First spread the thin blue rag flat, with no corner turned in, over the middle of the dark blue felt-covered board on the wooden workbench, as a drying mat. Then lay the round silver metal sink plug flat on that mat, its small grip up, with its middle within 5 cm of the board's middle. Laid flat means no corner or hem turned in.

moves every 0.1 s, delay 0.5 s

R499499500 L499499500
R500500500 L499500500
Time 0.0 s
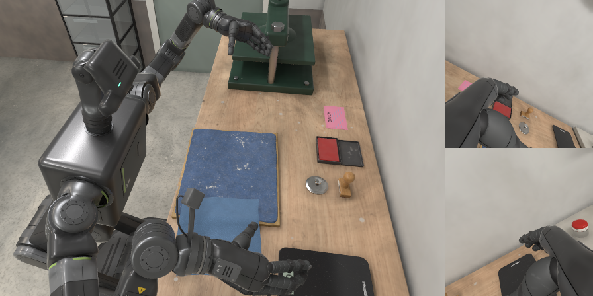C547 R525636317565551557569492428096t515488623i521606624m504606625r487607622l472604602e441670264 L518620461524532408403498475096t515512623i521394624m504394625r487393622l472396602e444666531

hold
Re494497500 L500500499e498499500
R499500499 Le497498499
Re487492499 Le496498499
Re487492500 L499501500e496500498
R500501500e487490500 Le495498498
Re484487500 Le494498497
Re483486500 Le493498497
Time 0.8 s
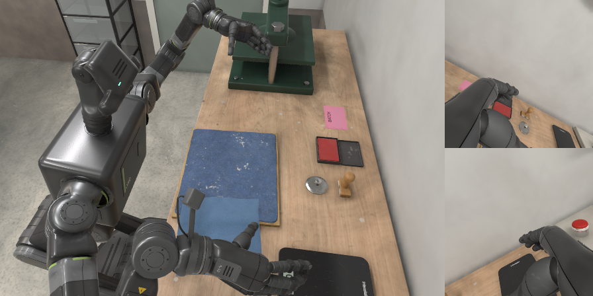C547 R525636317564551557569492428096t515488623i521606624m504606625r487607622l472604602e441670264 L518620461523532408403498475096t515512623i521394624m504394625r487393622l472396602e444666531

Re482484501 Le493497496
Re482484501 Le492497495
Re482483501 Le491497494
Re483482501 Le490496494
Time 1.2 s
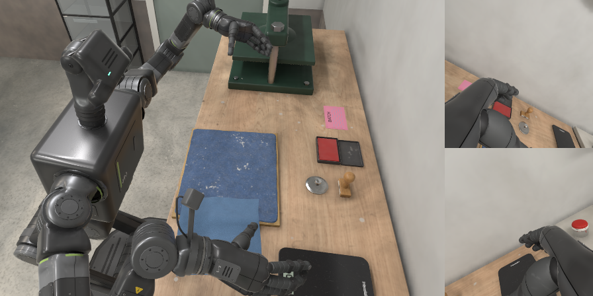C547 R524636317565551557569492428096t515488623i521606624m504606625r487607622l472604602e436666264 L518620461523532408403498475096t515512623i521394624m504394625r487393622l472396602e442666530

Re484481501 Le490496494
Re486483501 Le491496493
Re487483502 Le491496493
R500499499e488483502 Le490495493
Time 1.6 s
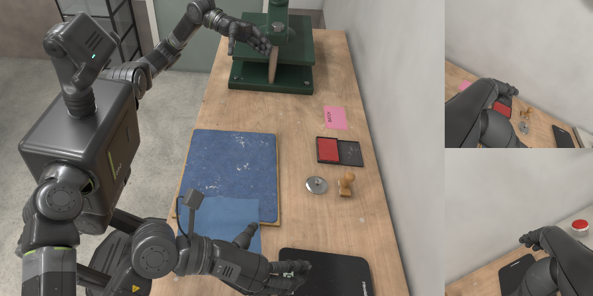C547 R524636317565551557569492428096t515488623i521606624m504606625r487607622l472604602e429661264 L518620461524532408403498475096t515512623i521394624m504394625r487393622l472396602e440665529

Re488483502 Le490495493
Re489484502 L500499500e490495492
Re490484502 Le489494492
Re491484503 Le489493492
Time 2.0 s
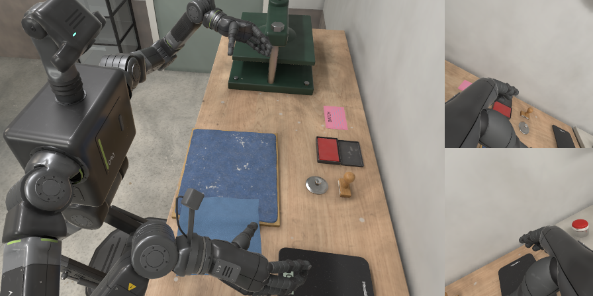C547 R524637317565551557569492428096t515488623i521606624m504606625r487607622l472604602e423654264 L517620461523532408403498475096t515512623i521394624m504394625r487393622l472396602e436663526

Re491484503 Le489493492
R500499500e492485503 Le490493492
Re494488502 Le491493494
Re496491502 Le493494495
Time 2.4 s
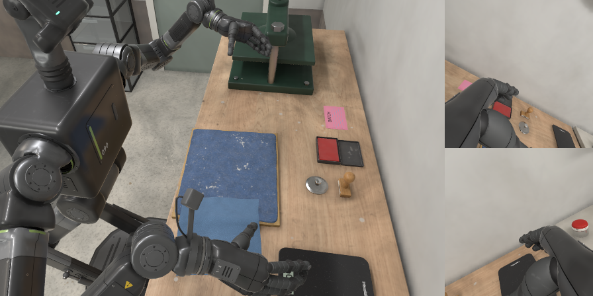C547 R524636317565551557569492428096t515488623i521606624m504606625r487607622l472604602e419647264 L517620461523532408403498475096t515512623i521394624m504394625r487393622l472396602e433662523

Re497494502 Le495496496
R501499500 L500498500
Re499496501 Le498497498
hold
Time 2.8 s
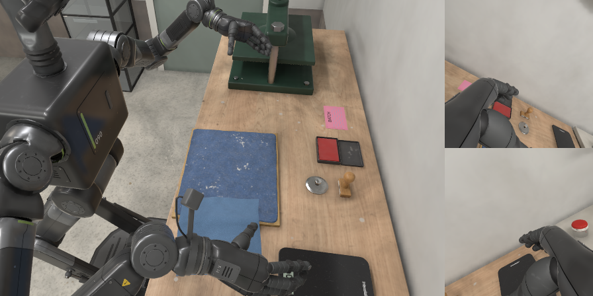C547 R524636317565551557569492428096t515488623i521606624m504606625r487607622l472604602e415641265 L517620461523532408403498475096t515512623i521394624m504394625r487393622l472396602e429659520

hold
hold
hold
hold
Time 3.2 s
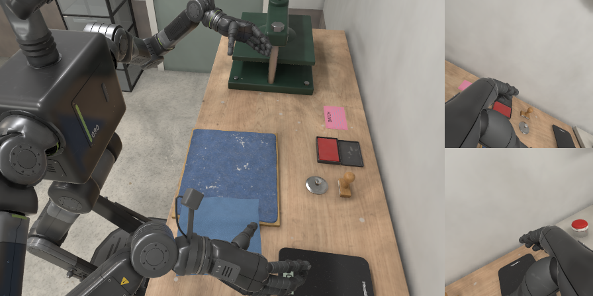C547 R524636317565551557569492428096t515488623i521606624m504606625r487607622l472604602e414639266 L517620461523532408403498475096t515512623i521394624m504394625r487393622l472396602e426657519

hold
Li498500500m500512501r500507501l500501500
Li496500500m500543488r500533498l502518507
Li495500500m501558464r502561474l505549500
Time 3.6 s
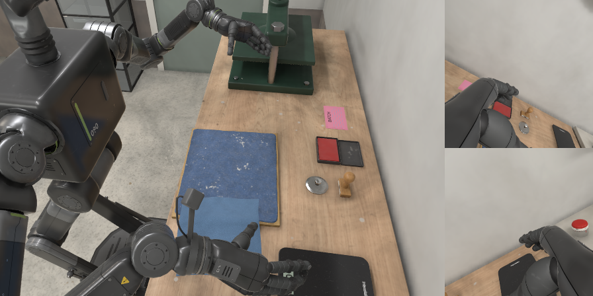C547 R524636317565551557569492428096t515488623i521606624m504606625r487607622l472604602e413638266 L517620461523532408403498475096t515512623i521394624m504394625r487393622l472396602e426657518

Lm502543455r502554453l507562474
Li498500500m502519466r504530452l505543455
Lr502507473l503514462
Lm500502493r500501492l501500480
Lm500500495r500500495
L500503495501501500500t500495501i500504501m500500497r500499496l501500496
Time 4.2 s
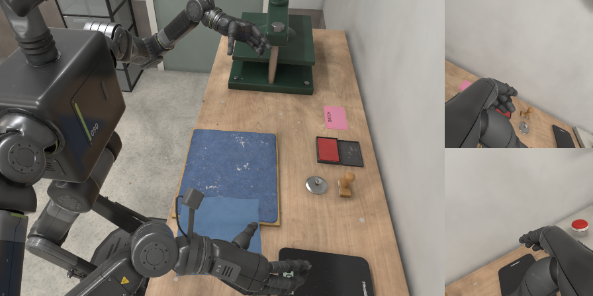C547 R524636317565551557569492428096t515488623i521606624m504606625r487607622l472604602e413638266 L517620461523532408403498475081t515512623i517394624m504438612r486431617l473418609e426657518

L498509486503502500500
L494518474505505500500t500495501i500505501
L491527462507507501500t500497501i500504501
L489533455508508501500t500491502i500510502m500500498r500500498l500500499
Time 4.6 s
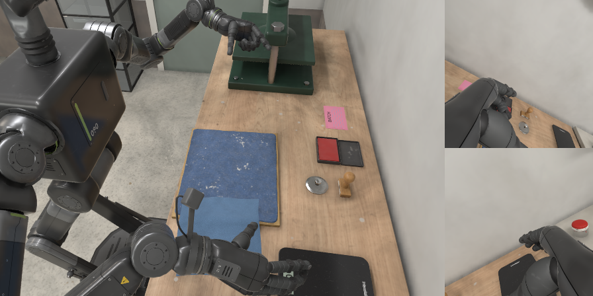C547 R524636317565551557569492428096t515488623i521606624m504606625r487607622l472604602e413638266 L517620461523532408403498475072t515512623i515395624m506456578r490460570l478461563e426657518

L489535451510509501500t500499500i500502500m500500499r500500499l499500500
L488535450510509501500t500494501i500506501m500500499l500500499
L488535450510509501500t500489501i500510501m500500497r500500497l500500498
L488535451510508500500t500502500i500499500m500500501r500500501l500500501
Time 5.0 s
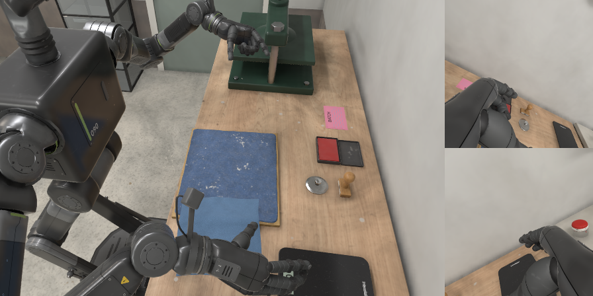C547 R524636317565551557569492428096t515488623i521606624m504606625r487607622l472604602e413638266 L516623456521535409403499477065t515507624i516399625m506456575r490460566l479461559e426657518

R500499500 L487536450510507500500t500499500i500501500m500500501r499500500l500500501
L487535450510506500500t500507498i500492498m500500502r500500502l500500502
L486535450511505500500t500502499i500498499
L486534450511503500500t500497500i500504500m500500498r500500499l501500498
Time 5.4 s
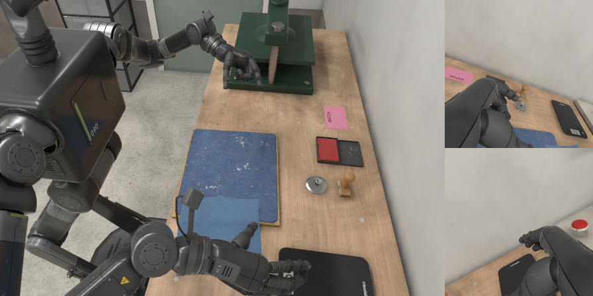C547 R524636317565551557569492428096t515488623i521606624m504606625r487607622l472604602e413638266 L512637438510546412401499489057t515503625i516405626m506456573r490460565l478461559e429658517

L485534450511502500500t500502500i500497500m500500501r500500501l501500500
L485533451511502499500m500500501
L484533452511502499500t500504499r500500501l500500501
L486529458510501499500
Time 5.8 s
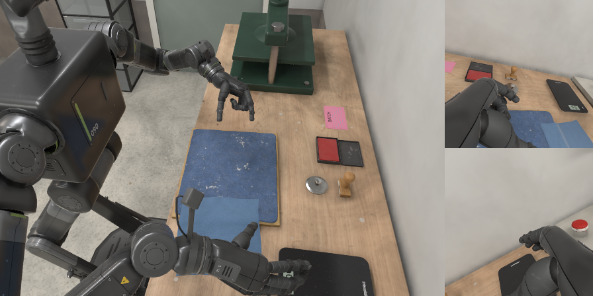C547 R524636317565551557569492428096t515488623i521606624m504606625r487607622l472604602e413638266 L507651419501557418400499498053t515500626i516408626m506456574r490460565l478461559e437663511

L489522468508500499500
L494514480505500499500
L497506491
L499502498501500500500
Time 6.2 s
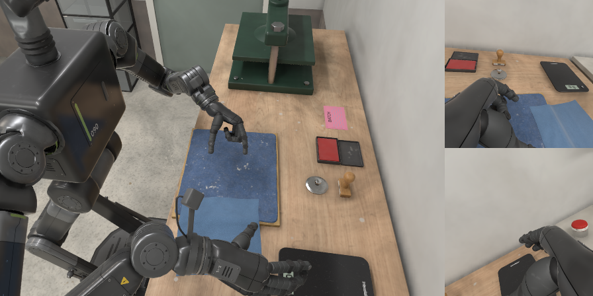C547 R524636317565551557569492428096t515488623i521606624m504606625r487607622l472604602e413638266 L502665400498569427400499502057t515502625i515404626m506456574r490460566l479461559e443674494

hold
L500499501
L501500500
L501505495
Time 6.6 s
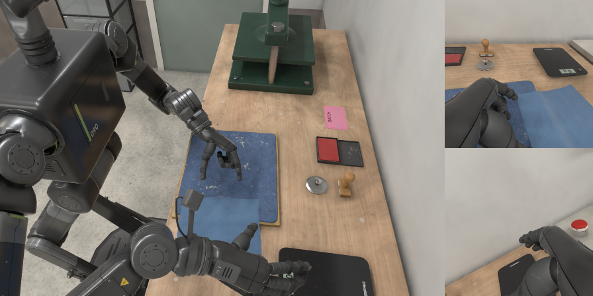C547 R524636317565551557569492428096t515488623i521606624m504606625r487607622l472604602e413638266 L497675387498576435400500503059t515504624i515403626m506456574r490460566l479461560e445680480

L501512489
L501519482
L501522478
L501522482
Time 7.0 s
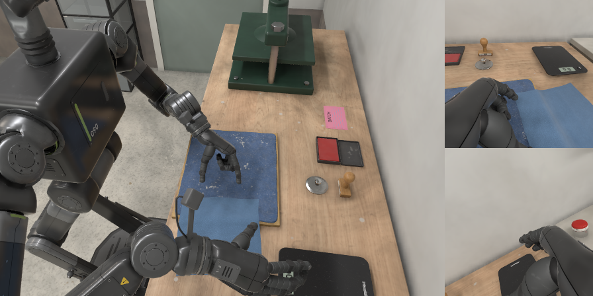C547 R524636317565551557569492428096t515488623i521606624m504606625r487607622l472604602e413638266 L497676386498577436400501503059t515504624i515403626m506456574r490460566l479461560e445681479

L501520489
L500517496
L500514500
hold
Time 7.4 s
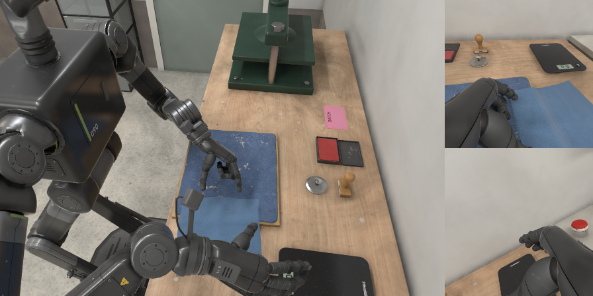C547 R524636317565551557569492428096t515488623i521606624m504606625r487607622l472604602e413638266 L498681381498577436400500503059t515504624i515403626m506456574r490460566l479461560e444682476

L500503502
L500500501
hold
hold
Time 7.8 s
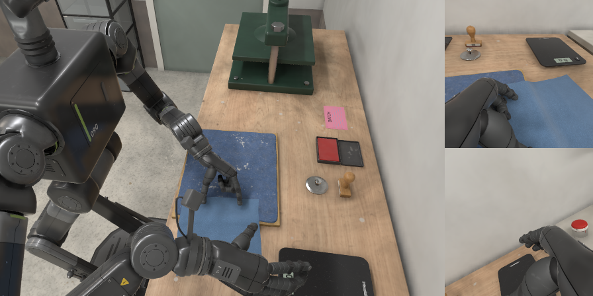C547 R524636317565551557569492428096t515488623i521606624m504606625r487607622l472604602e413638266 L498688376498577436400500503059t515504624i515403626m506456574r490460566l479461560e441684473

L501502501500500501500t499500500
L501504502
L502504508500500501500t498499500
L503503516i499500499
L504503520
L503503520t496499500i497501499
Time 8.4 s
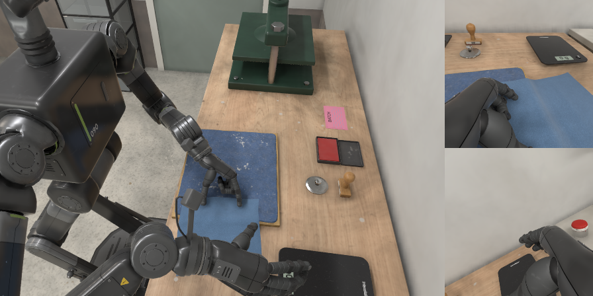C547 R524636317565551557569492428096t515488623i521606624m504606625r487607622l472604602e413638266 L498690376498577436400500503059t516504624i515403626m506456574r490460566l479461560e440684473

L502502514i497501500
Lt495499500
Li497501500
Lt495499500i497501500
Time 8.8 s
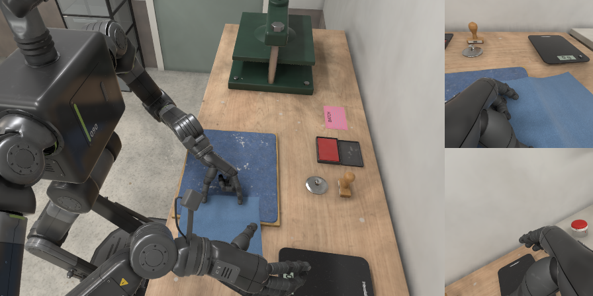C547 R524636317565551557569492428096t515488623i521606624m504606625r487607622l472604602e413638266 L498690379498576436400499503059t517504624i517403625m506456574r490460566l479461560e440684475

hold
L501503507e501497508
L502504516500501499500t495499500i497501500
L504504525
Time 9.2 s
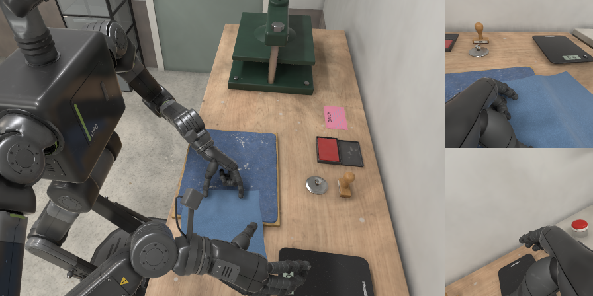C547 R524636317565551557569492428096t515488623i521606624m504606625r487607622l472604602e414638266 L499690384498576435400500503059t516504624i516403625m506456574r490460566l479461560e439683480

L505504530501501500500
L506504533501501500500
L506504534501502500500t493498499
L506504534
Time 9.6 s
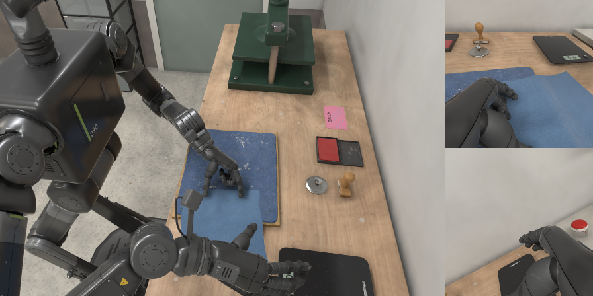C547 R524636317565551557569492428096t515488623i521606624m504606625r487607622l472604602e413638266 L499690384498576435400500503059t516503625i515403625m506456574r490460566l479461560e439682481

L506504534t492498499
L506504534501501501500i499501501
L506504534501502501500t492499500
L506504532t491499500
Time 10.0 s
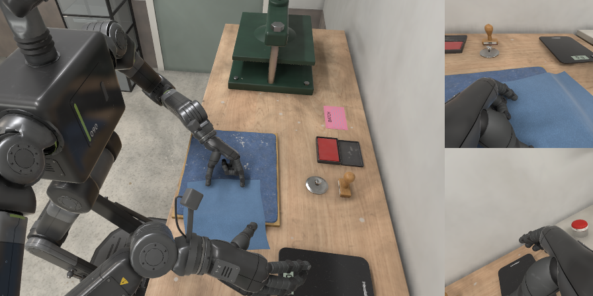C547 R524636317565551557569492428096t515488623i521606624m504606625r487607622l472604602e414638266 L501690395498576435400501505059t517504625i514403625m506456574r490460566l479461560e438678491

L505504529501501500500i499502500
L504504522501501500500t494497500i499499500
L502504513t498493501i500502501m500500499r500500499l500500499
Lt499488501i501507501m500500497r500500497l500500497
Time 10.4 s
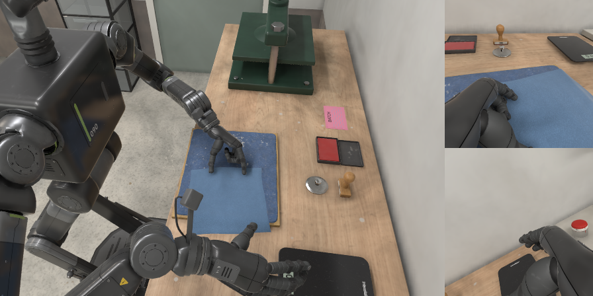C547 R524636317565551557569492428096t515488623i521606624m504606625r487607622l472604602e413638266 L502690407496576435400501507059t516503624i514403626m506456574r490460566l479461560e436671503

Lt498487501i500510502
Lt498483501i500513502m500500497r500500497
Lt497488500m500500497r500500497l501499498
Lt497493500i499505500m500500497r500500497l501499498
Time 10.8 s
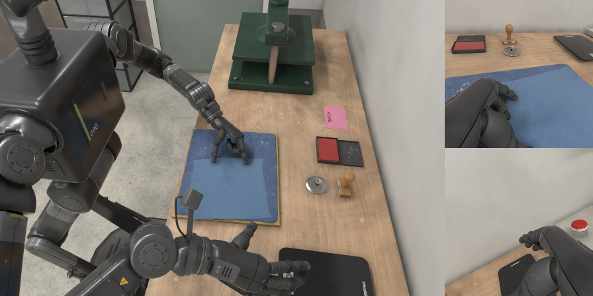C547 R524636317565551557569492428096t515488623i521606624m504606625r487607622l472604602e413638266 L504690416495576435400500508059t517503625i515403626m506456574r490460566l479461559e435662512

Lt497498499i499501499m500500497r500500497l501499498
Lt497502499i499497498m500500497r500500497l500500498
Lt497504500i499493498m500500497l500500498
Lt497503500i499491498r500499499
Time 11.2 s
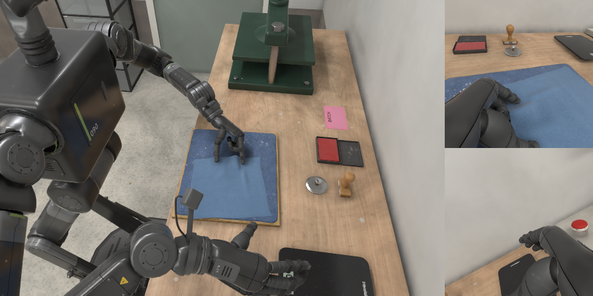C547 R524636317565551557569492428096t515488623i521606624m504606625r487607622l472604602e413638266 L504690417495576436400501508042t519492626i516413628m506456571r490460563l479461557e434661513

L500504505t497506500i499490497m501500500r500499500l500499500
L500504509t496512500i498488497m500500505r500500502l501501502
L501504514t496515500i498486497m500500506r500501506l500501505
L501504515t496514499i498487497m499500506l500500504
L501503516t495511498i498488497m500500505l500500503e499483513
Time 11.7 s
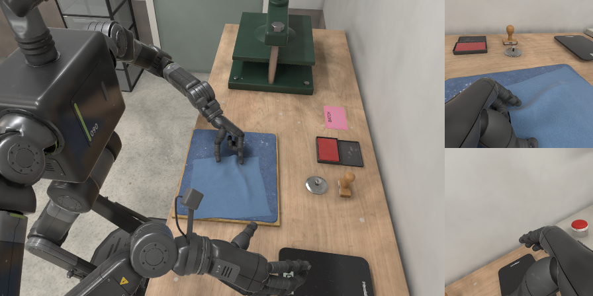C547 R524636317565551557569492428096t515488623i521606624m504606625r487607622l472604602e413638266 L504690417496576436400501508039t519490625i517416629m506456566r490460559l479460553e434661513

L501503516t495509497i498492497m500500503r499500502l500500502e499483513
L501502516500501500500t494508497i498494497e499483512
L501502515r500499501
L500502515t494504498i499497499
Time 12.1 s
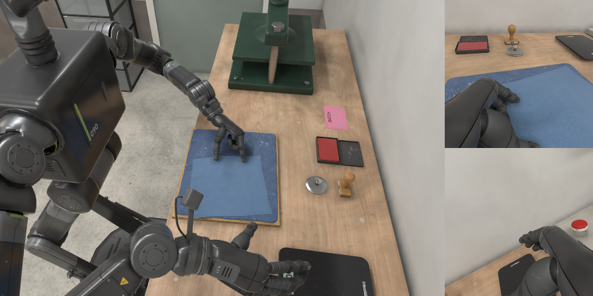C547 R524636317565551557569492428096t515488623i521606624m504606625r487607622l472604602e413638266 L504690418495576436400501509049t519497626i516409628m507456568r491460560l479460554e434659515

L500501514
L501501514501501500500t494500499l500501501
L501501514t495499500i500501501
L501492510t495498500
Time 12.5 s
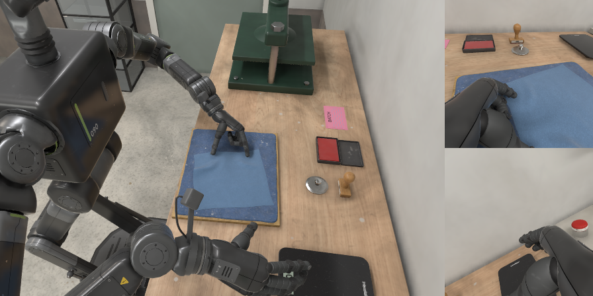C547 R524636317565551557569492428096t515488623i521606624m504606625r487607622l472604602e413638266 L504690425495576436400501509068t517509624i515397624m506456574r490460565l479460559e433653520

L502481506t494497500i500502500
L503473501t497496501i500502501
L505473500t503498502
L504481500t505499502
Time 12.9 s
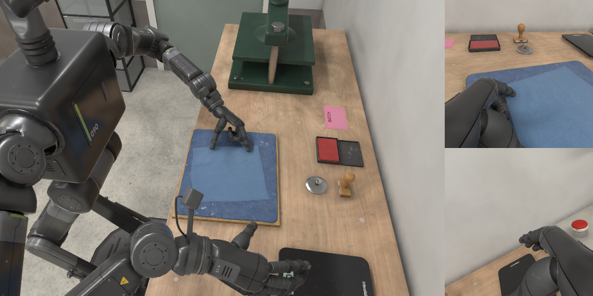C547 R524636317565551557569492428096t515488623i521606624m504606625r487607622l472604602e413638266 L504690430494576436400501509072t516513622i515395623m506456574r490460566l479461559e432647523

L502490500
hold
hold
Li500501500
